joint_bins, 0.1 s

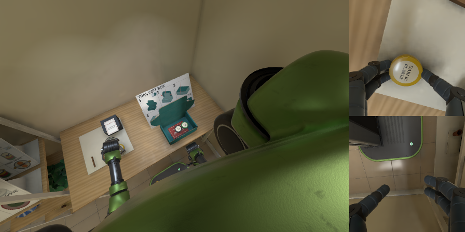R joints 5 -30 83 -3 -93 -4, 110 -231 703, 0 0 -100, 100 0 0, 60, tips 0 -39 145, 12 38 146, -12 38 146. L joints -7 -8 95 -19 -50 -150, 469 197 849, 1 0 -100, 96 26 0, 49, tips 0 33 145, 12 -34 146, -12 -34 146. Torso joints 763. Base. Camera 86 -33 1750, 40 -24 -89, -52 -86 0

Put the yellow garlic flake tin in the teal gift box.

128 128 128 128 128 128 121 128 128 128 128 128 128 128 128 128 128 128 132 130 124 125 69 128 128 128 128 128 128 128 128 128 128 128 128 128
